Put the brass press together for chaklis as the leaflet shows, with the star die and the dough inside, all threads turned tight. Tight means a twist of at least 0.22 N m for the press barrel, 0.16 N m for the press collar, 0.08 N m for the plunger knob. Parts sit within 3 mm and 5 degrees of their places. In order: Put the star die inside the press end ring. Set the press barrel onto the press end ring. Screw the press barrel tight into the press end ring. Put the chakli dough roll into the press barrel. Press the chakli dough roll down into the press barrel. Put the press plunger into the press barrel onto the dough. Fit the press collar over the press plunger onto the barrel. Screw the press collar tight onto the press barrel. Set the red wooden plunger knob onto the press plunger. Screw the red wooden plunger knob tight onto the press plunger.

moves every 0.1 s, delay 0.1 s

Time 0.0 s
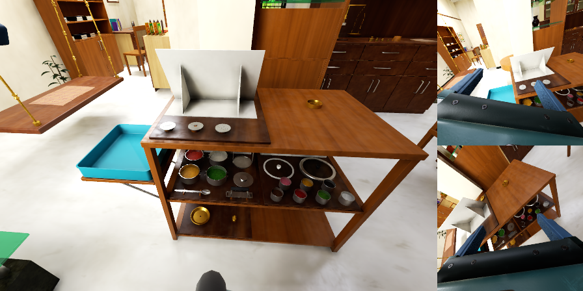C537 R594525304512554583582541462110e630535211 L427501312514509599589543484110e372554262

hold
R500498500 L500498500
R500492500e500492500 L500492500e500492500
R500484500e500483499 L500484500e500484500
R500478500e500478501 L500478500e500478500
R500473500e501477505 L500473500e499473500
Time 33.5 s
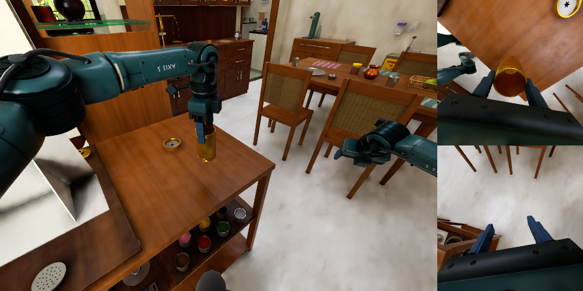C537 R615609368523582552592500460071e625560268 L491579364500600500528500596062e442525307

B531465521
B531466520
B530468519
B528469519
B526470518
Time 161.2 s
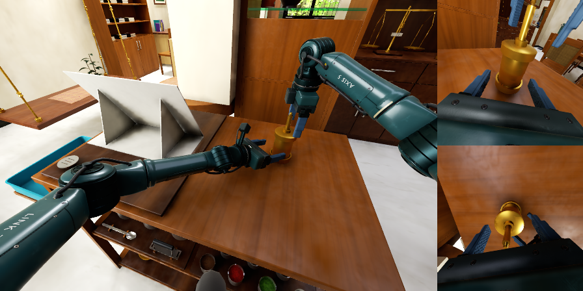C537 R562577372503600508489508401088e593546304 L547596371584524549551498414081e438569305

R521491475507486495500 L462473482492494507500
R518490476505485495500 L461472483492493507500
R514488478503484496500 L462471483492493506500
R513488478501483496500 L462471483492492506500e469473494
R511488479500484497500 L462472484492491506500e473471494
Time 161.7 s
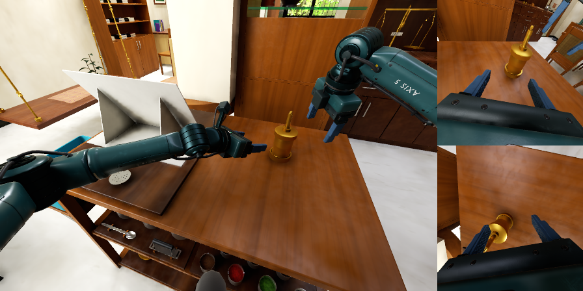C537 R573570359507597522518521404088e611545291 L526581361573541554562494421081e416562302

R509489480500485498500 L461471485493491505500e474474492
R507491484499488499500 L460473485494491505500e475477490
R505493489499491500500 L459471485494490504500e475474488
R503497494 L460471486494489504500
R501499498500499500500 L459472487495489503500
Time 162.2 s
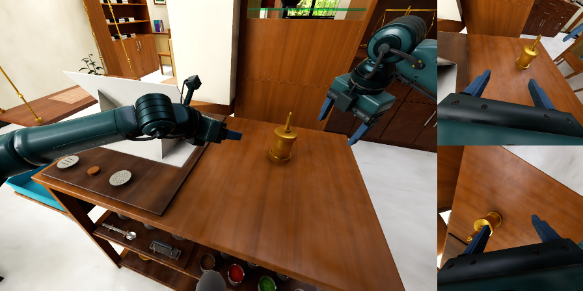C537 R577566349505597524542520411088e618544283 L504566353559554560575493434081e401549297

R500500500 L459473487495490503500
L458472488496490503500
L457471489497489503500
L457472489497489502500e480480478
L457472490498489502500
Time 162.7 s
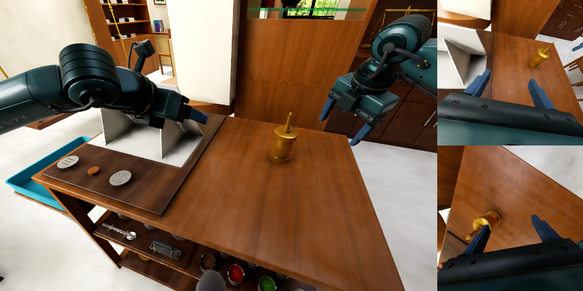C537 R577566349504597524543520412088e618544283 L481551346543561566587493450081e389539287

L457472491498490502500
L457471491498490502500
L456471491499490502500
L457472491500490502500
L457472492500490502500
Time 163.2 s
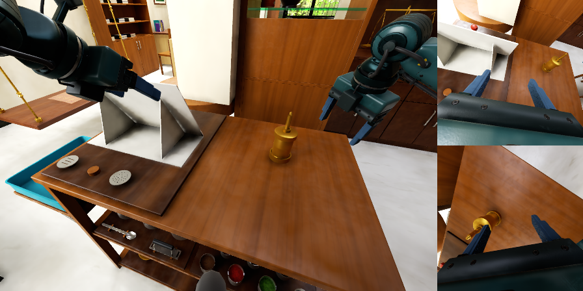C537 R577565349504597524543520412088e618543283 L457535340527564571595496468081e379532275

L459473493500491502500
L462475493500492502500
L469480494501493502500
L477485496501495501500e496495489
L488491499
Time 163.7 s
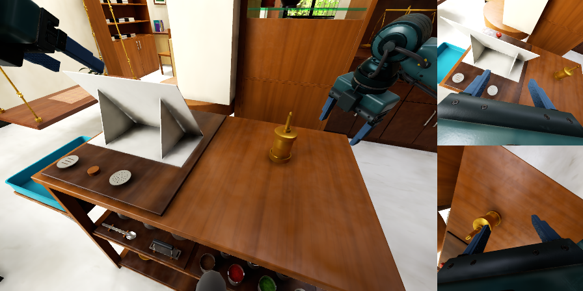C537 R577565349504597524542520412088e618543283 L436522336513564575599499483081e374529265

L496497500500499500500
hold
hold
hold
B500501499
B499502498
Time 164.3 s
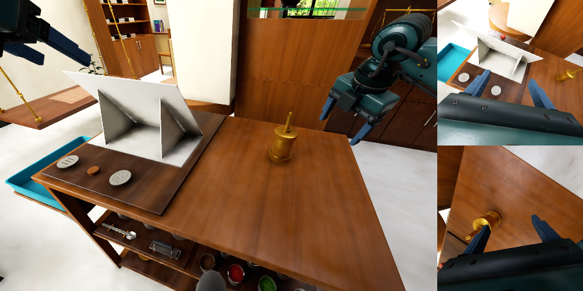C537 R577565349504597524542520412088e618543283 L433519336511564576599499486081e373528264

B498504497
B498506495
B498508493
B497509491
B496510490
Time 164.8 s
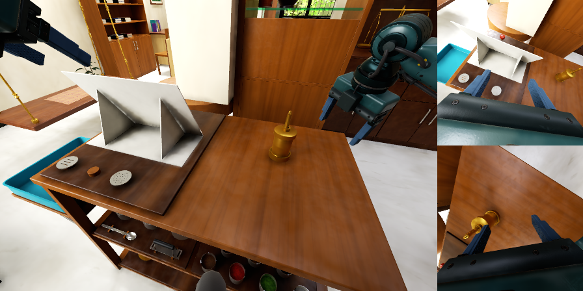C537 R577566349504597524542520412088e619543283 L433520336511564576599499486081e374528263

B495511489
B495513488
B494515486
B494517484
B494518483
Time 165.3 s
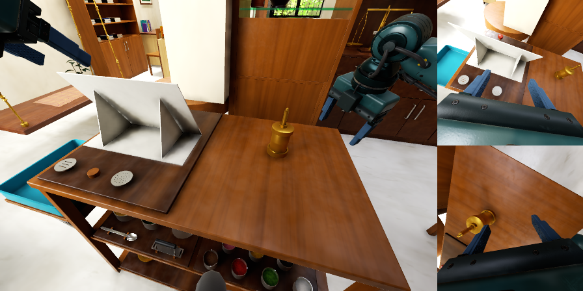C537 R577566349504597524542520412088e619543284 L433520336511564576599499486081e374528263

B493519482
B492521481
B492522479
B492523478
B491525477
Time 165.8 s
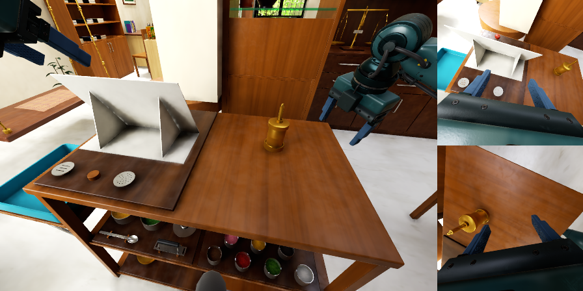C537 R578565349504597524542520412088e619543284 L433519336511564576599499486081e374528263

B490526475
B490527474
B490528473
B489530472
B489531471
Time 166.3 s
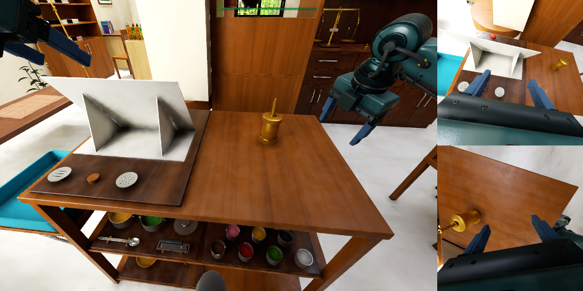C537 R577566349504597524542520412088e619543285 L433520336511564576599499486081e375528263

B489532470
B488533469
B488534468
B488535467
B487536466
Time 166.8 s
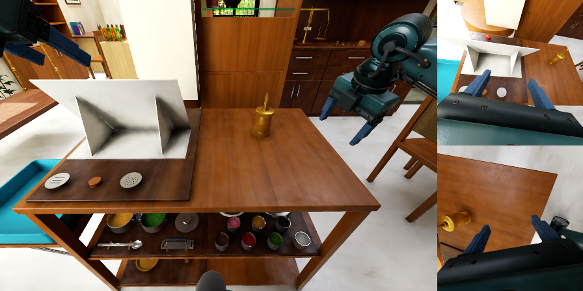C537 R577565349504597524542520412088e619543285 L433519336511564576599499486081e375528263

B487537466
B487537465
B487538464
B486538464
B486539464
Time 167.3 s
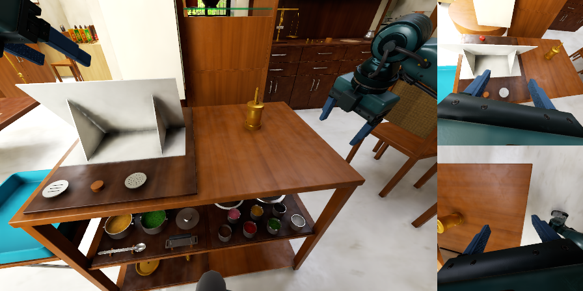C537 R577566349504597524542520412088e619543285 L433519336511564576599499486081e375528263

B486539463
B486540462
B486541462
B486541462
B486541462
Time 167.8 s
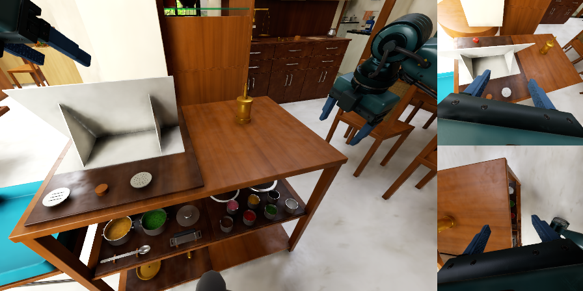C537 R577565349504597524542520412088e620543285 L433519336511564576599499486081e375528263

B486541461
B486542460
B485541461
B485541462
B485542461
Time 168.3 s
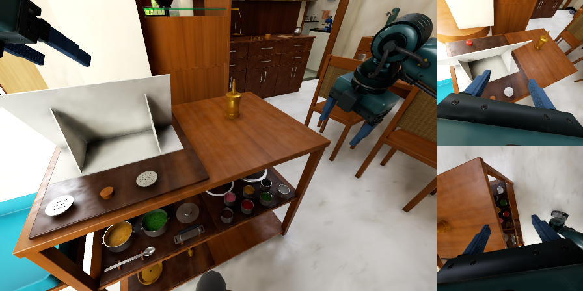C537 R577566349504597524542520412088e620543285 L433520336511564576599499486081e375528263

B486542461
B486541462
B486540462
B486540461
B486540462
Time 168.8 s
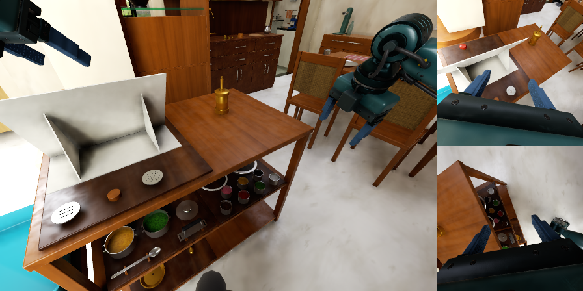C537 R577565349504597524542520412088e619543285 L433519336511564576599499486081e375528263

B486540463
B486539464
B487539464
B487538464
B487537465
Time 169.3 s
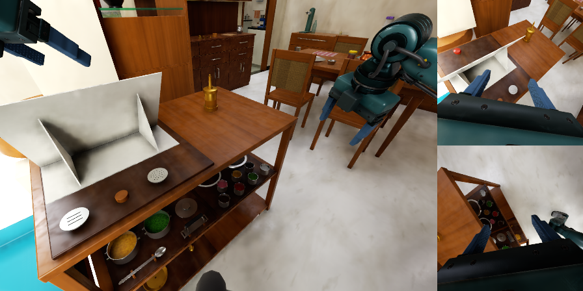C537 R577565349504597524542520412088e619543285 L433519336511564576599499486081e375528263

B487537466
B487536466
B487535467
B488533468
B489533469
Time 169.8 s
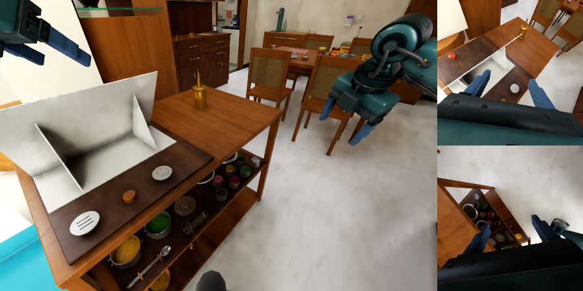C537 R577565349504597524542520412088e619543285 L433519336511564576599499486081e375528263

B489532470
B489531471
B489530472
B489529473
B490527474
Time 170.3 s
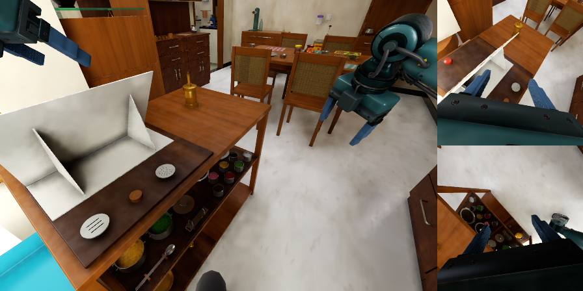C537 R577566349504597524542520412088e619543285 L433519336511564576599499486081e375528263

B491526475
B491525476
B491523478
B492522480
B493521481
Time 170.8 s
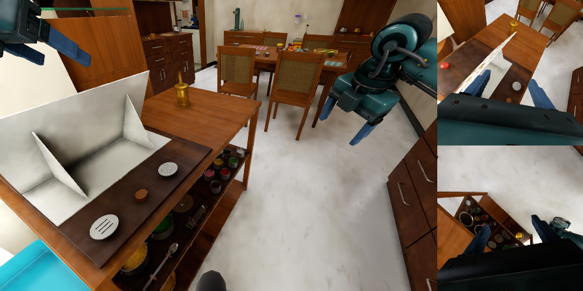C537 R578565349504597524542520412088e619543284 L433519336511564576599499486081e374528263

B493520481
B493518483
B494516484
B494515486
B495513488
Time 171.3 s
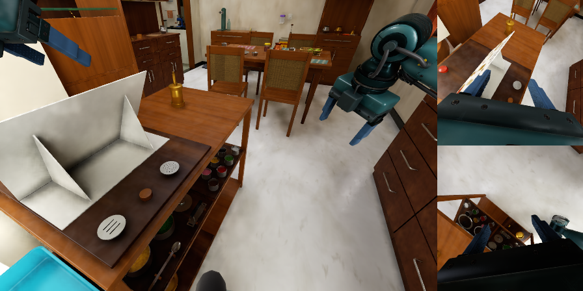C537 R578565349504597524542520412088e619543284 L433519336511564576599499486081e374528263

B496512489
B496510490
B497509492
B497507493
B498505495
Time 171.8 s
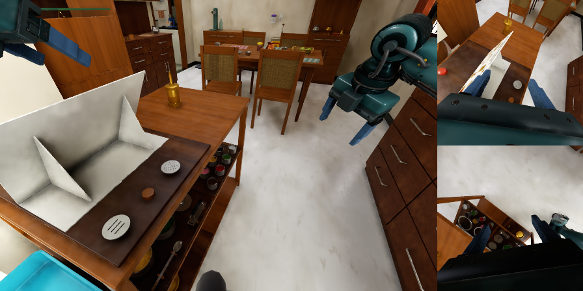C537 R577565349504597524542520412088e619543283 L433519336511564576599499486081e374528264

B498504496
hold
hold
hold
L487503505499498498500
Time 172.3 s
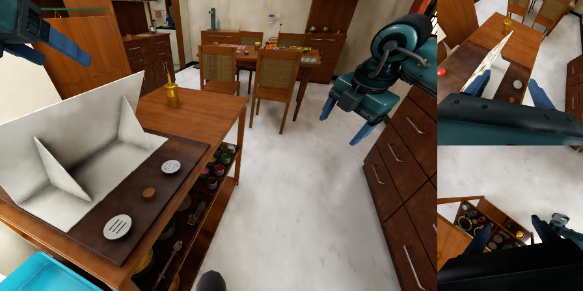C537 R577565349504597524542520412088e618543283 L433520336512564576599499485081e373528264

L472505510497495495500
L461509514496494493500
L458511515496493494500
L455515516496492494500
L454519517497492495497
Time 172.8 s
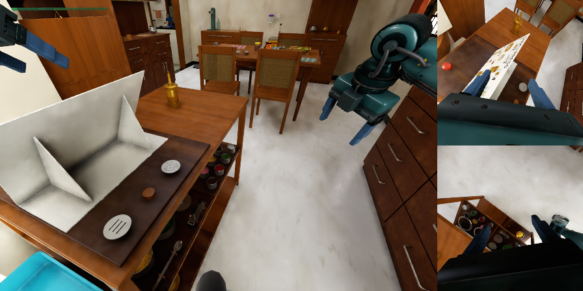C537 R577565349504597524542520412088e618543283 L416524342510568573599489496081e371532259

L456523516497493497500
L458526515497494498500
L459529514497494500500
L460532513497495501500
L461534512497495501500
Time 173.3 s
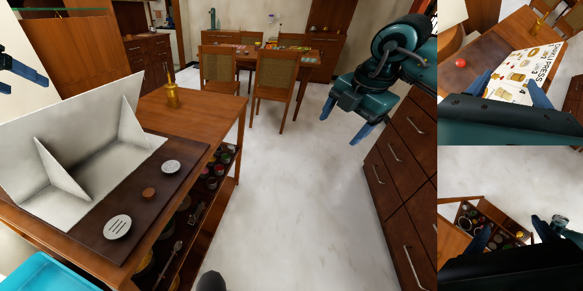C537 R577565349504597524542520412088e618543283 L393538351505572569599485508078e368537253

L462534511497495502497
L463536509497495503500
L464537508496496503500
L464536508495496503500
L464537508495495502500e502502505
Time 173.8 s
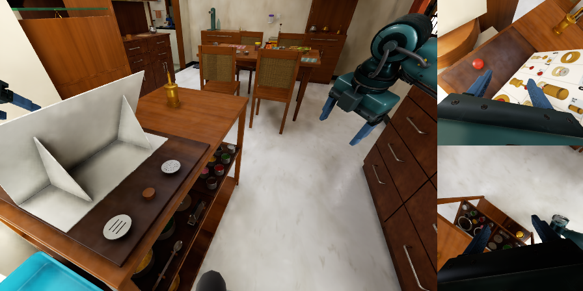C537 R577565349504597524542520412088e618543283 L372557357497576564598490517075e367541251

L464537507495495502500e503502507
L464537506494495503500e502504511
L465538506493494503500e504506516
L467538507492494502500e507506520
L474534507493494502500e508506521
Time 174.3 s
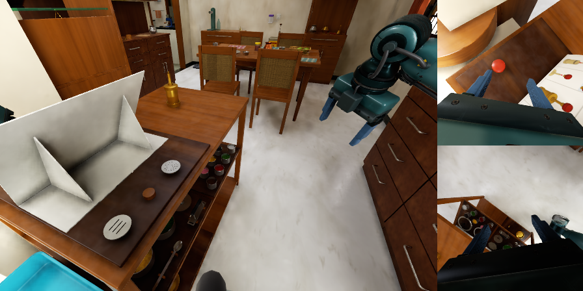C537 R578566349504597524542520412088e618543283 L353578361488583554596496528075e369543256

L482530508495495502500e508506519
L489525509497497501500e507504518
L495518508e506505511
L498508505e503504505
hold
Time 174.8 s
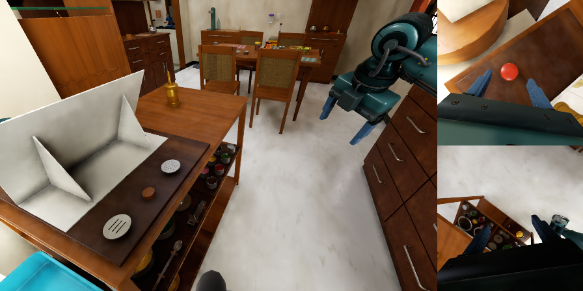C537 R577565349504597524543520412088e618544283 L345591365484587547594500533075e373546266

L500500500
hold
L500502501500500500489
L499509504
L498517507499500500490
L497520509
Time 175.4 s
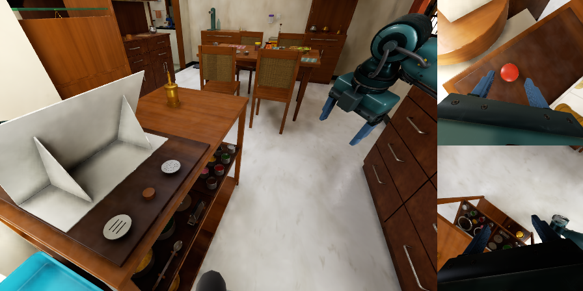C537 R577565349504597524542520412088e618543283 L345593366484587547594500533064e374547267

L497520509
L497516507
L498512505
L499507503
hold
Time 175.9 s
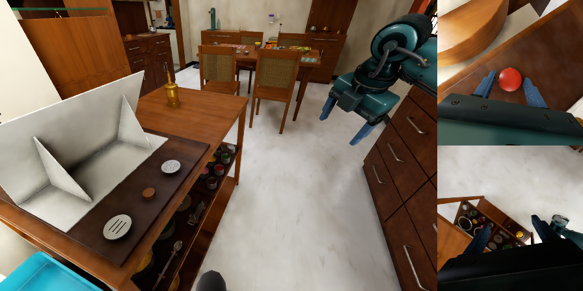C537 R577565349504597524542520412088e618543283 L344602370484587547594500533059e378551274

hold
L500499500500500501460
L500499500500500501460
L500500500500500500460
L500500500500500500460
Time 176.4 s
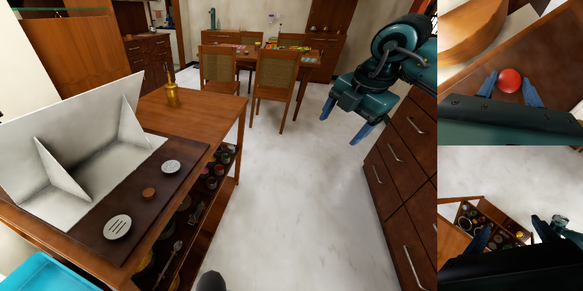C537 R577565349504597524542520412088e618543283 L344603370483587547594501533048e378551274

L500500500500500500490
L500500500500500500490
L499500500500500500490
hold
L500500500
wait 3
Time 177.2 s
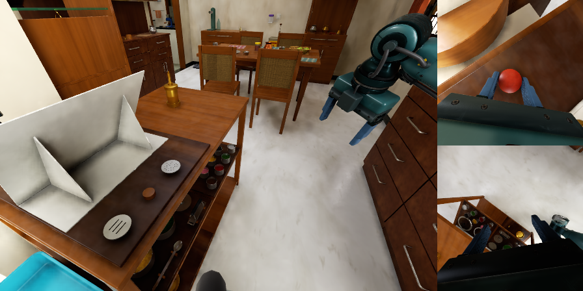C537 R577565349504597524542520412088e618543283 L344603370483587547594501533046e378551274

L503486500501499499500
L507471499501499498500
L517461497501499496500
L526458496501498495500
L531456496501498495500
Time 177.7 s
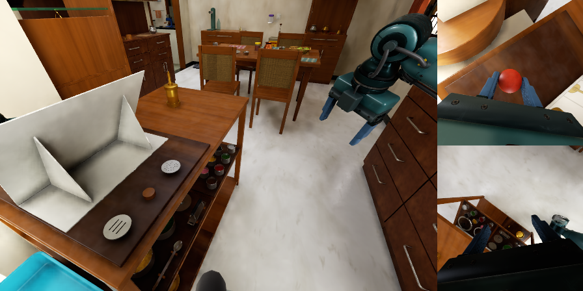C537 R577565349504597524542520412088e618543283 L349590369486587548594496535046e376547271

L533456496501498495500
L535457496501498495500
L535458496500498495500
L536458496500498496500
L537458497500499496500
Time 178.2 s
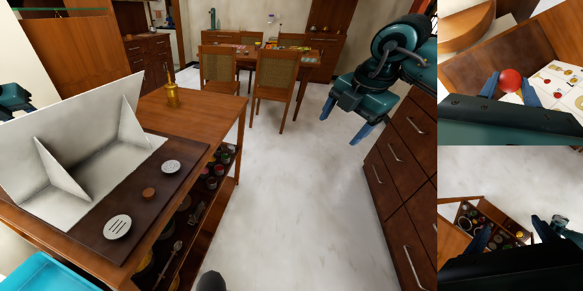C537 R577565349504597524542520412088e618543283 L367567367491587549591488539046e374541267

L537458497500499497500e506484509
L538459498499499497500e508482510
L539460498499499497500
L540462498500499497500
L540464497500499498500
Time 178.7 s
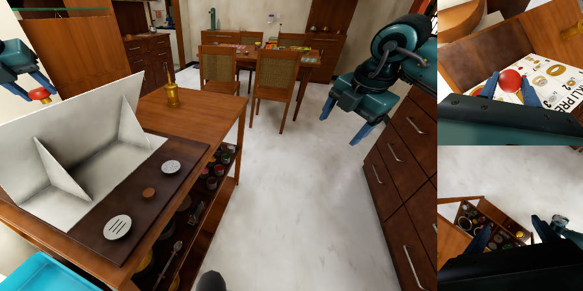C537 R577566349504597524542520412088e618543283 L387544365495587548590483541046e377532272

L542465497499499499500
L544468497
L546471497
L548475497499500500500
L550479497499500501500
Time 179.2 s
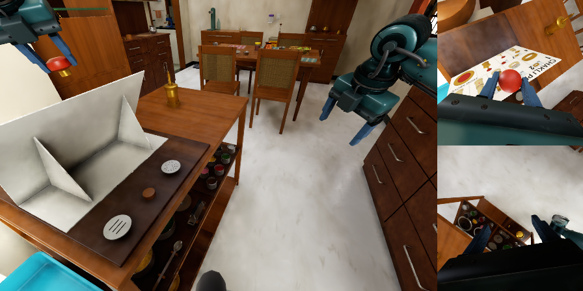C537 R577566349504597524542520412088e618543283 L411527363495588548589482542046e386523281

L552483496499500502500
L552488495499500502500e524479511
L553494494499500503500e525477509
L553497494500500504500e525479508
L553502494500501504500e527481508
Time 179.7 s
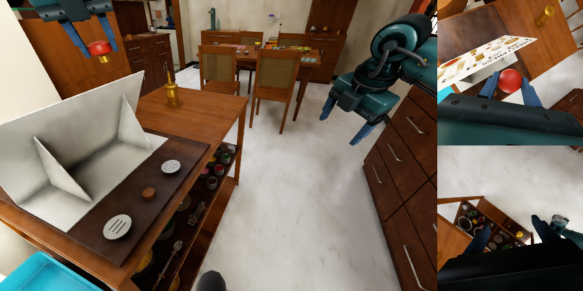C537 R577565349504597524542520412088e618543283 L440520360491588546589487543046e399513288

L552505493500501504500e529485509
L553508493500501504500e531484508
L552509492500501504500e533485508
L549511492500501504500e534491509
L545512493500501504500
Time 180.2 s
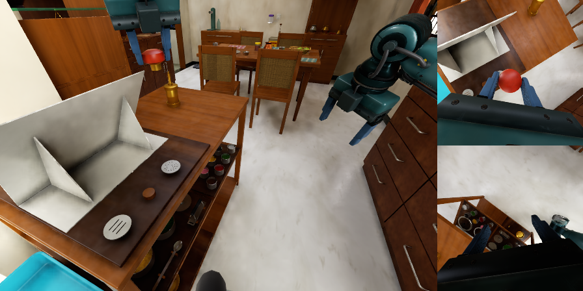C537 R577566349504597524542520412088e618543283 L468524356484587546591495542046e416503293

L537510494500501504500
L527507496500501503500
L515504498
hold
hold
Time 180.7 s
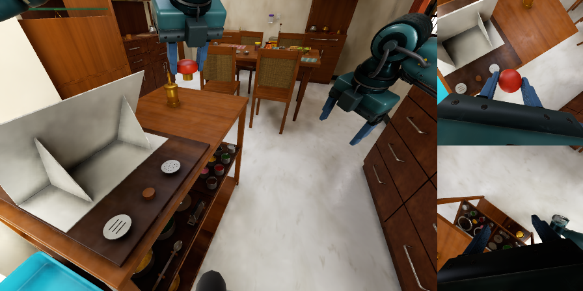C537 R577565349504597524542520412088e618543283 L483528353480586546591500540046e429502296

hold
hold
B501499501
B502497502
B504495503
B507493504
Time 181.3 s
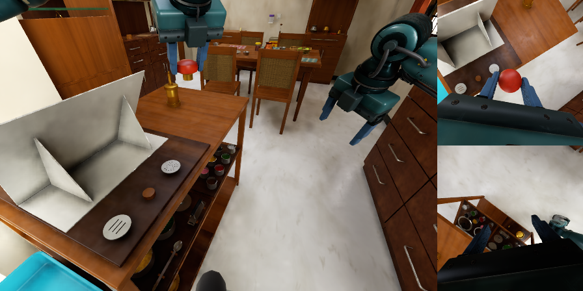C537 R578565349504597524543520412088e618543283 L483528353480586546592499540046e429502296

B509491505
B510489506
B511487508
B513486509
B516484510
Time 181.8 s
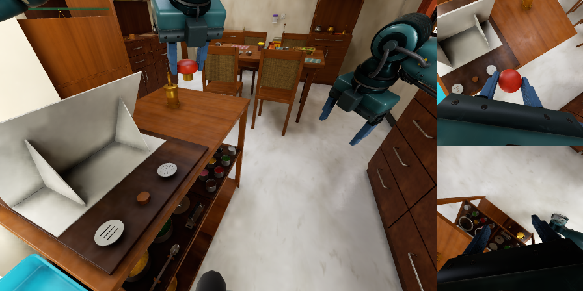C537 R577565349504597524542520412088e618543283 L483528353480586546592499540046e429502296

B518482511
B519480512
B520478513
B521476514
B523475516
